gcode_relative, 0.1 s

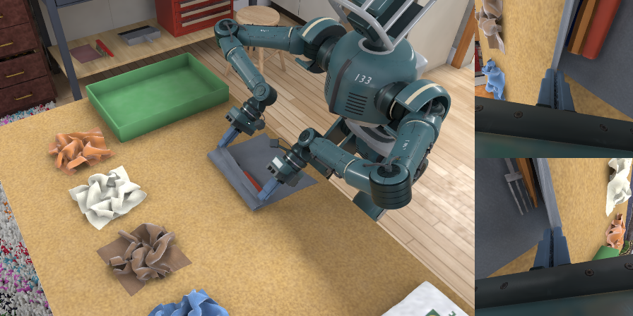R 450 -159 44, 74 0 -68, 68 1 74, 2. L 460 95 42, 73 0 -68, -68 0 -73, 2. Base. Camera 960 788 999, -37 -62 -69, -86 51 1

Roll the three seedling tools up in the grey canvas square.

T1 G91 G1 X-1.6 Y-0.2 Z0.0 A0.3 B-0.3 C0.1 S3.6
T2 G91 G1 X-0.4 Y0.1 Z-0.2 A-0.3 B-0.8 C-0.1 S3.6
